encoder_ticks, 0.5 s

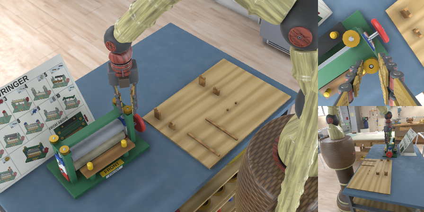R joints -16 20 39 82 0 39 -129, 597 162 1054, 0 0 -100, -58 -81 0, 28. Torso joints 407. Base. Camera -245 782 2110, 52 -47 -71, -70 -71 -4
1868,2275,2491,2977,2047,2496,586,28,407,0,0,2048

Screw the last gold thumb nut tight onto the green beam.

1869,2275,2489,2981,2051,2494,1355,19,407,0,0,2048
